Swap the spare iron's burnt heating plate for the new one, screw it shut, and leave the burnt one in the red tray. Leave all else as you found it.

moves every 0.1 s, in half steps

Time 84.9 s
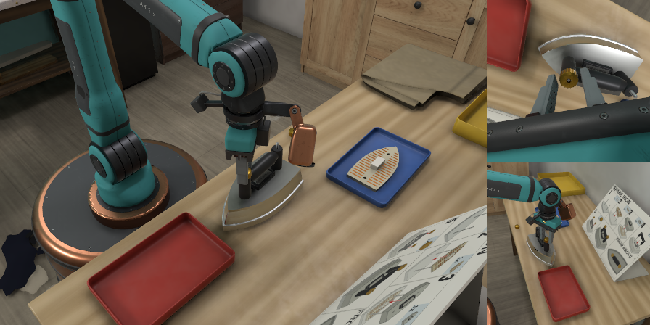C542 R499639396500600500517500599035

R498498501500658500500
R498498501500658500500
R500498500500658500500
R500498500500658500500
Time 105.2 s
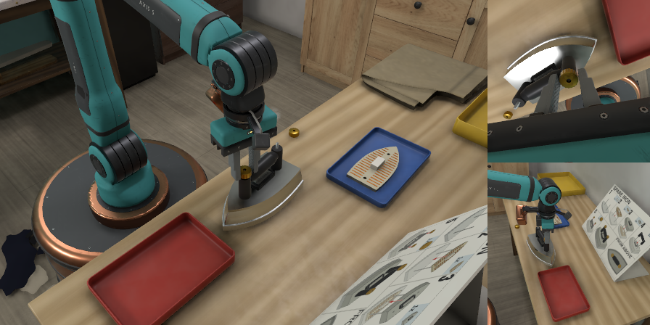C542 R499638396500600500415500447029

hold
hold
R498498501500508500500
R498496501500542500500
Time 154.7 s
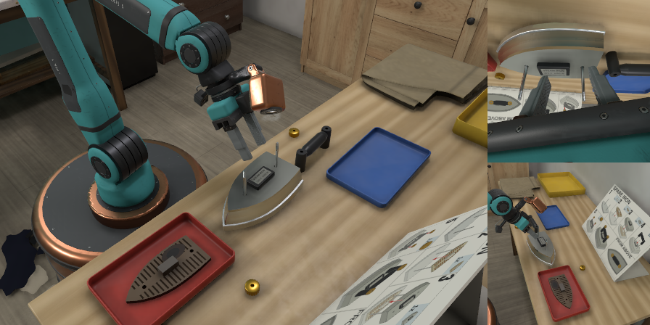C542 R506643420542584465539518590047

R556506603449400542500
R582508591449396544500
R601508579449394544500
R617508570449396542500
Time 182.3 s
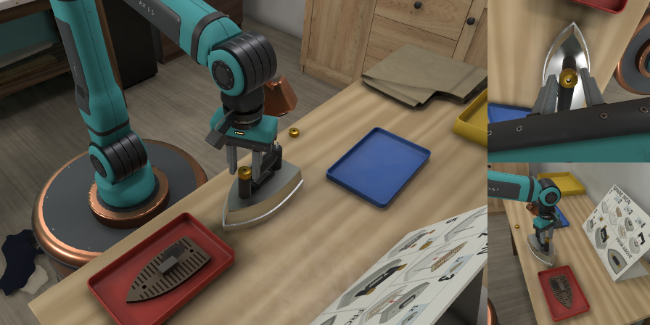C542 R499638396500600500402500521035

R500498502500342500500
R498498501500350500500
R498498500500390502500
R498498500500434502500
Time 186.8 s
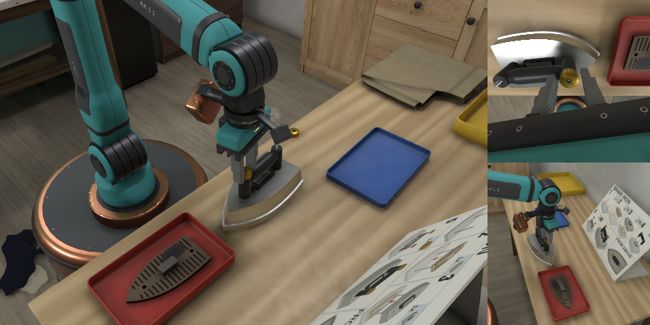C542 R500638397500600500447500415035

hold
R498498500500492500500
R498498500500452500500
R498498501500408500500
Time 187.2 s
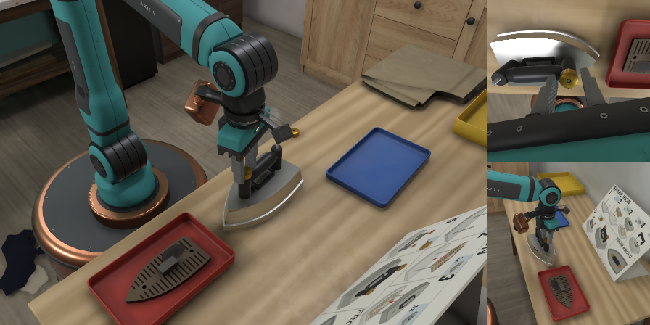C542 R499638396500600500456500410035

R498498501500370500500
R498498501500352500500
R500498502500346500500
R500498502500342500500
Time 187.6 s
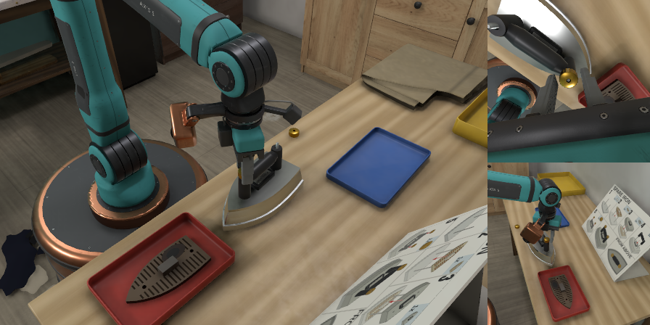C542 R499639396500600500530500405035

R500496502500342500500
R498496501498342500500
R498496501498342500500
R498498501499342498500
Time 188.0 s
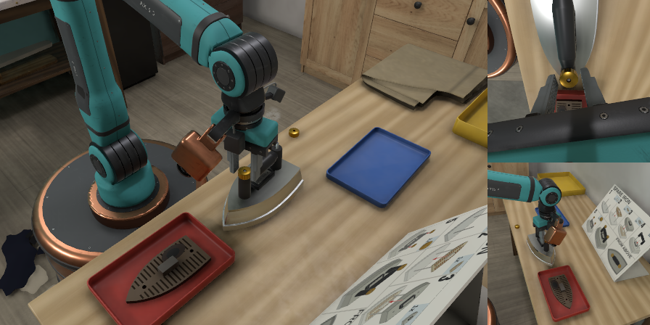C542 R499638397500600500591500459035

R500498502500342500500
R500498500500342500500
R500498500500342500500
R498498501500342498500
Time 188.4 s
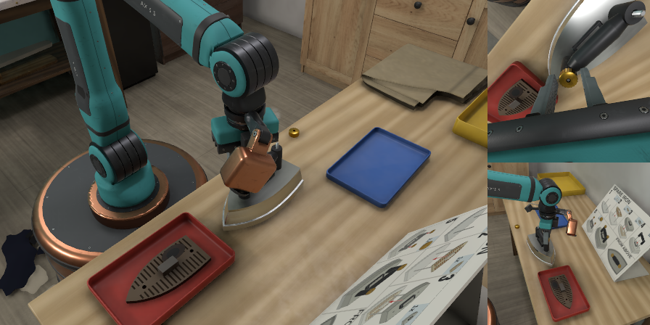C542 R500638396499600500591500541035

R498498501500344498500
R498498501500344498500
R498498501499344498500
R500498502499342498500
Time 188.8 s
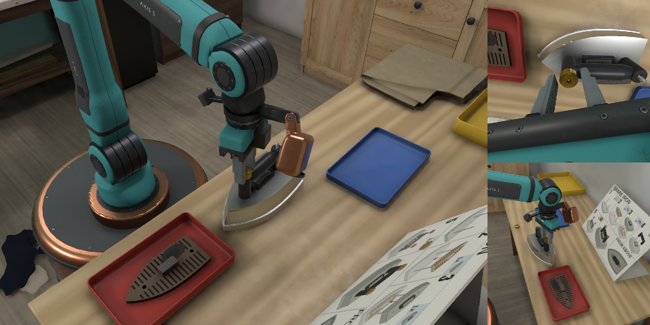C542 R499638396500600500531500595035

R498498501500342500500
R500498502500342500500
R498498500500342500500
R500498500500342500500
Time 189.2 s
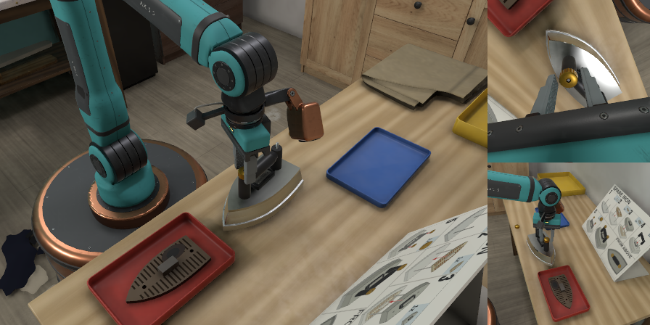C542 R499638396500600500450500587035

R498498501500342500500
R500498502500342500500
R498498501500342500500
R498498500500342500500
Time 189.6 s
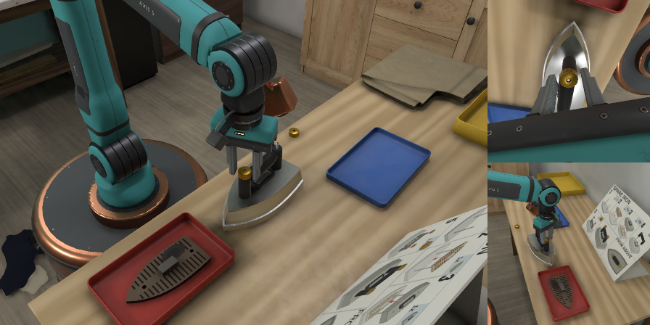C542 R499638397500600500402500521035

R498498500500344500500
R500498502500350500500
R500498502500390502500
R500498502500434502500
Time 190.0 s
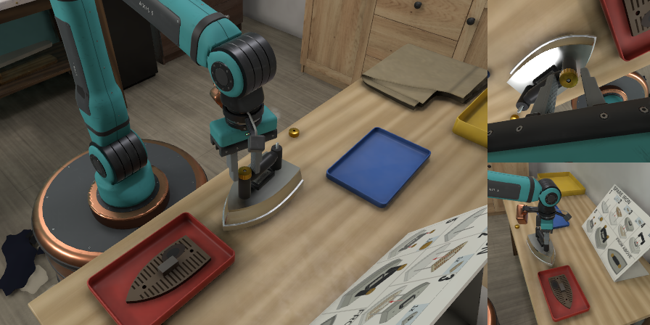C542 R499638396501600500411501454035

hold
hold
hold
hold
R498496501500500500477
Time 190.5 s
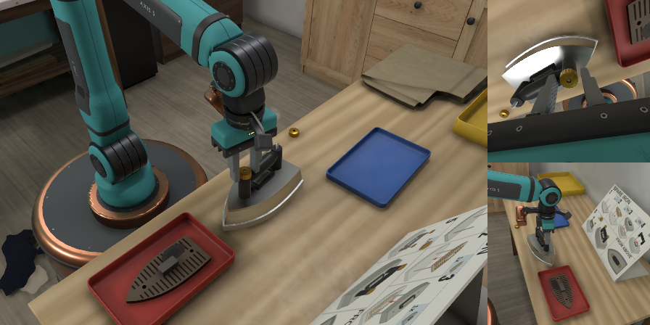C542 R499639396500600500417500444035

hold
hold
hold
R500498502500508500500
R500498502500546500500
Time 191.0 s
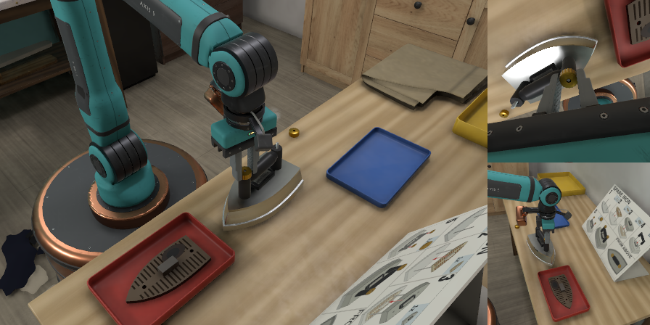C542 R499638396500600500417500444024

R500498502500592500500
R500498502500630500500
R498498501500648500500
R498498501500654500500
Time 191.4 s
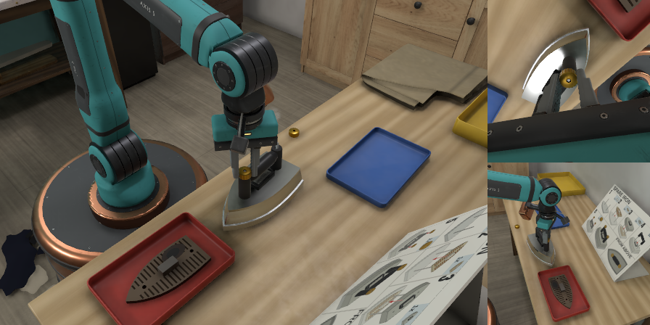C542 R499638396500600500400500496024

R498498501500656500500
R498498501500658500500
R498498501500658500500
R498498501500658500500
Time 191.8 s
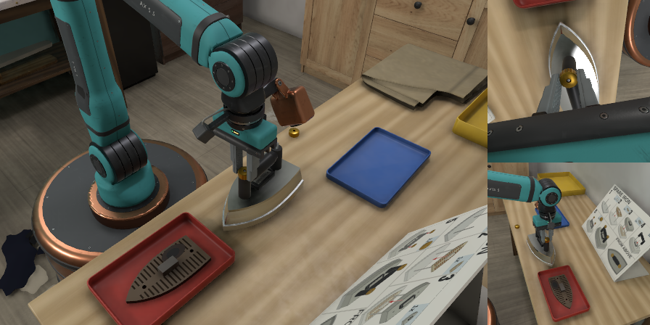C542 R499639396500600500430500571024

R498498501500658500500
R498498501500658500500
R498498501500658500500
R498498501500658500500
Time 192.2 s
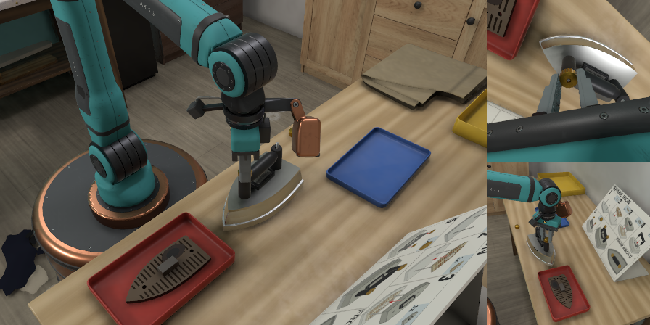C542 R499639396500600500496500600024

R498498501500658500500
R498498501500658500500
R498498501500658500500
R498498501500658500500
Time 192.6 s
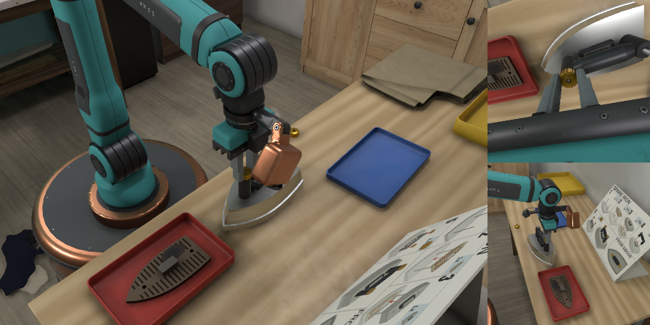C542 R499639396500600500572500570024

R500498502500658500500
R500498502500658500500
R500498502500658500500
R498498501500658500500
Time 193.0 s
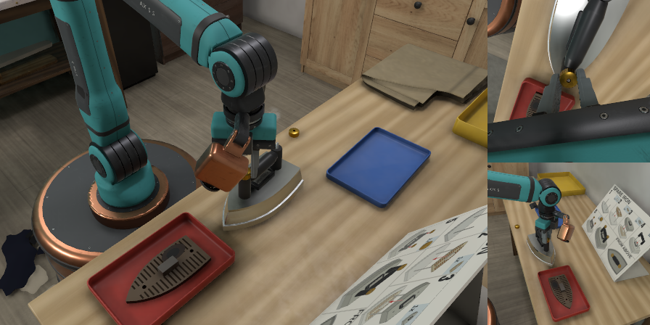C542 R499639396500600500599500483024

R498498501500656500500
R498498501500656500500
R498498501500658500500
R498498501500658500500
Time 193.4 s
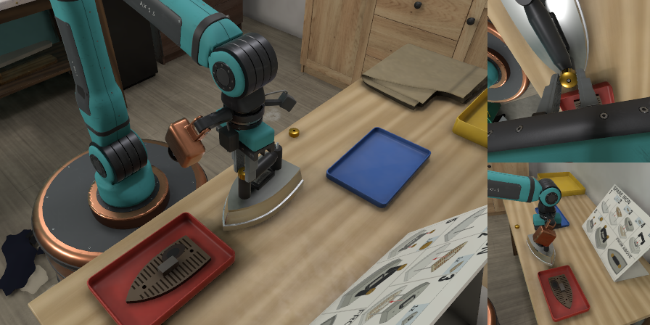C542 R499639396500600500554500416024

R500498502500658500500
R500498502500658500500
R500498502500650498500
R500498502500612498500
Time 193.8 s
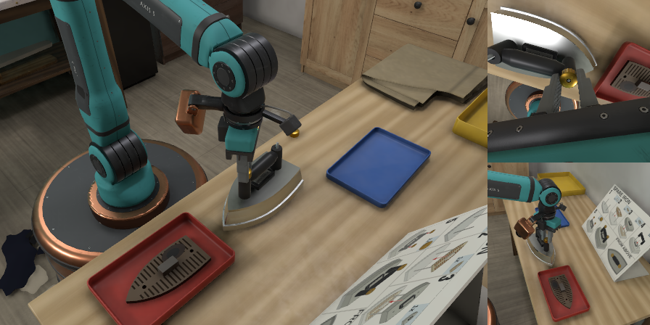C542 R499639396500600500473500404024

R498498501500566498511
hold
hold
hold
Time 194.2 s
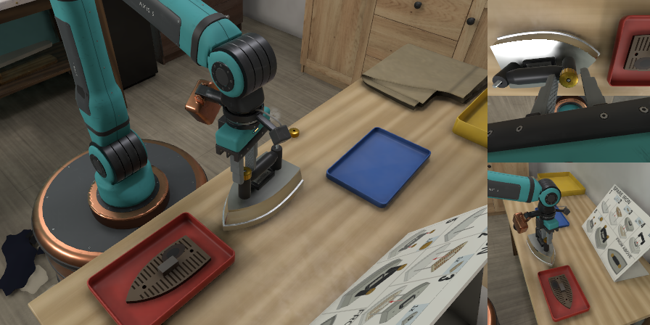C542 R499639397500600500447500415035

R500498500500492500500
R500498500500454500500
R500498502500412500500
R500498502500376500500
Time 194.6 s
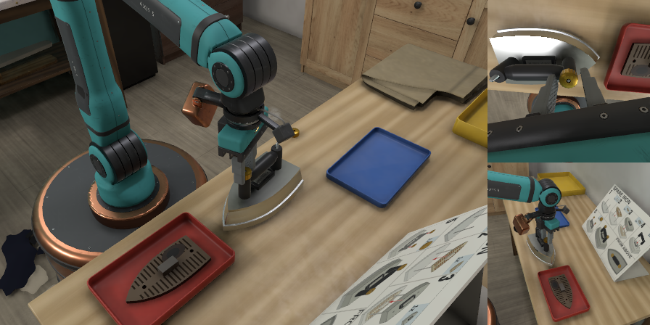C542 R499639396500600500456500410035

R498498501500358500500
R498498501498352500500
R498498501498350500500
R500496502498350500500
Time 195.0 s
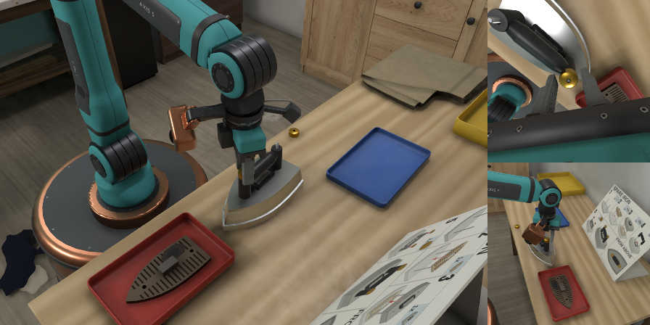C542 R499639396500600501527500404035

R500496502498348500500
R500498502498348500500
R498498501498348500500
R498498501498350500500
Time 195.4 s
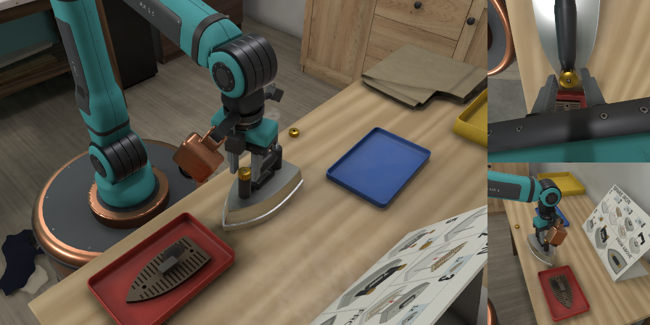C542 R499639397500600500593500462035

R498498501500356500500
R500498502500394500500
R500498500500436500500
hold
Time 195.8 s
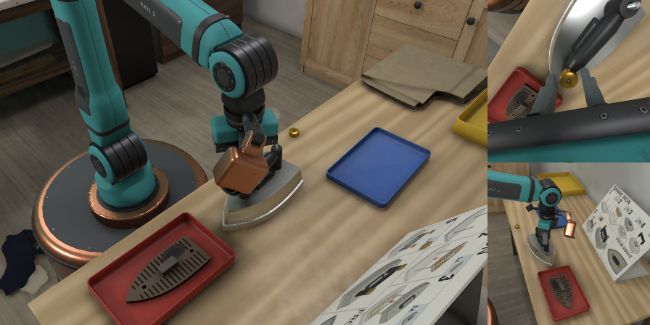C542 R499639397500600500597500524035

hold
hold
R498498501500500500477
hold
